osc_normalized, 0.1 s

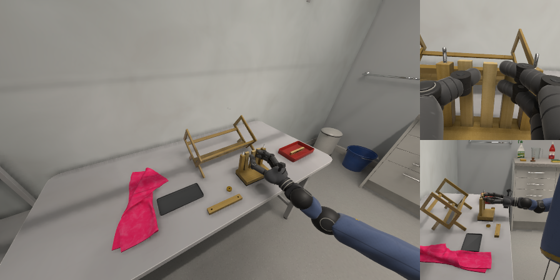R 762 -56 131, 74 66 9, 67 -75 0, 25, tips 0 -25 177, 15 23 178, -15 22 178. Base. Camera 141 18 597, 81 23 -53, 27 -96 -1

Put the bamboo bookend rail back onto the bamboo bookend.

[-0.084, -0.069, 0.013, -0.038, -0.017, 0.007, 0.64, 0.000, -0.016, 0.001, 0.000, 0.013, 0.000, 0.000, 0.016, 0.000, 0.000, 0.000, -0.002]
